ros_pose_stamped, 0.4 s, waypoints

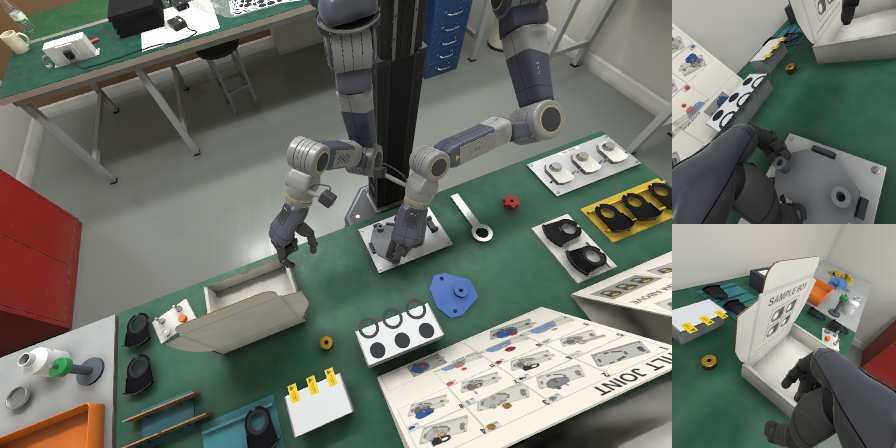R 382 -472 130, 30 8 -95, 27 -96 0, 28, tips 15 17 125, 15 76 125, 6 44 74, -10 40 66, -21 39 60. L 397 -236 36, -9 -11 -99, -80 60 1, 56, tips 15 -9 125, 24 -78 125, 6 -83 125, -10 -43 55, -22 -41 51. Base. Camera 722 -434 778, -51 9 -85, 34 93 -11
right_pose: {position: {x: 0.3817, y: -0.4720, z: 0.1301}, orientation: {x: -0.979, y: -0.134, z: -0.156, w: 0.022}}
right_gripper: {position: 0.0277}
right_thumb: {thumb_x: 0.0151, thumb_y: 0.0173, thumb_z: 0.1245}
right_index: {index_x: 0.0148, index_y: 0.0764, index_z: 0.1250}
right_middle: {middle_x: 0.0064, middle_y: 0.0436, middle_z: 0.0741}
right_ring: {ring_x: -0.0099, ring_y: 0.0399, ring_z: 0.0660}
right_little: {little_x: -0.0215, little_y: 0.0389, little_z: 0.0595}
left_pose: {position: {x: 0.3971, y: -0.2358, z: 0.0359}, orientation: {x: 0.449, y: -0.891, z: 0.028, w: 0.064}}
left_gripper: {position: 0.0563}
left_thumb: {thumb_x: 0.0149, thumb_y: -0.0093, thumb_z: 0.1246}
left_index: {index_x: 0.0240, index_y: -0.0785, index_z: 0.1251}
left_middle: {middle_x: 0.0062, middle_y: -0.0828, middle_z: 0.1251}
left_ring: {ring_x: -0.0098, ring_y: -0.0432, ring_z: 0.0555}
left_little: {little_x: -0.0219, little_y: -0.0413, little_z: 0.0508}
base: {forward: 0.0000, left: 0.0000, turn_left: 0.000}

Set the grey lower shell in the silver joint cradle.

right_pose: {position: {x: 0.3817, y: -0.4720, z: 0.1301}, orientation: {x: -0.979, y: -0.134, z: -0.155, w: 0.022}}
right_thumb: {thumb_x: 0.0152, thumb_y: 0.0171, thumb_z: 0.1245}
right_index: {index_x: 0.0154, index_y: 0.0768, index_z: 0.1253}
right_middle: {middle_x: 0.0062, middle_y: 0.0436, middle_z: 0.0737}
right_ring: {ring_x: -0.0099, ring_y: 0.0400, ring_z: 0.0655}
right_little: {little_x: -0.0211, little_y: 0.0392, little_z: 0.0600}
left_pose: {position: {x: 0.3967, y: -0.2369, z: 0.0356}, orientation: {x: 0.449, y: -0.891, z: 0.029, w: 0.064}}
left_gripper: {position: 0.0635}
left_thumb: {thumb_x: 0.0148, thumb_y: -0.0054, thumb_z: 0.1246}
left_index: {index_x: 0.0241, index_y: -0.0830, index_z: 0.1251}
left_middle: {middle_x: 0.0059, middle_y: -0.0870, middle_z: 0.1250}
left_ring: {ring_x: -0.0099, ring_y: -0.0426, ring_z: 0.0556}
left_little: {little_x: -0.0216, little_y: -0.0413, little_z: 0.0508}
base: {forward: 0.0000, left: 0.0001, turn_left: 0.000}
